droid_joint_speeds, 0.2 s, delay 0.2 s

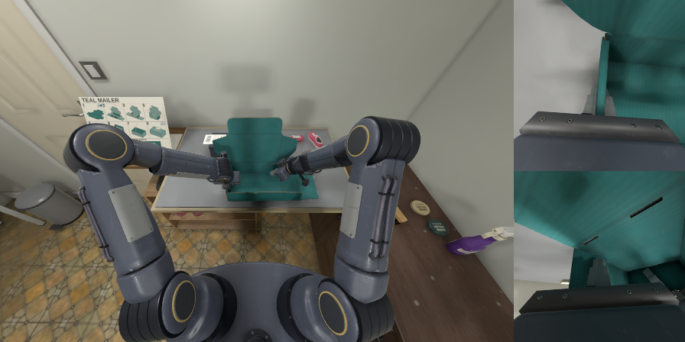R joints -12 46 -16 99 66 27 65, 566 -78 947, 37 54 -76, -83 56 0, 0. L joints 7 44 24 110 93 -38 -99, 520 126 932, 42 1 -91, 1 -100 -1, 9. Torso joints 577. Base. Head 0 50. Camera 49 0 1586, 64 0 -77, 0 -100 0

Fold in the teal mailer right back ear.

[0.45, -0.14, -0.10, -0.16, -0.70, 1.07, -0.53, 1.00, 0.00, 0.00, 0.00, 0.00, 0.00, 0.00, 0.00, 1.00, 0.000, 0.000, 0.000, 0.00, 0.00, 0.00]
